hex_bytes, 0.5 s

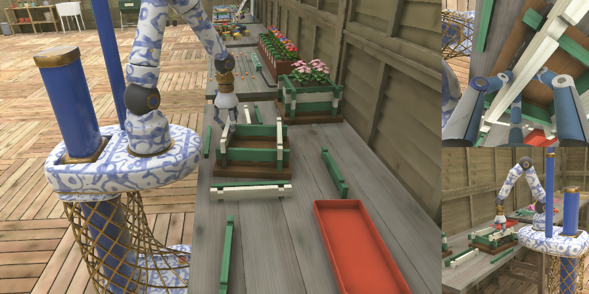R 0 532 1090, 0 100 0, 99 0 -15, 29, tips 0 -12 148, 22 15 147, -23 15 147. Base. Camera 661, -3 49 87, 100 5 0

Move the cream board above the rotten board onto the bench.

BAB7FA6088077FB79CE71800800800800800800800800800800800800
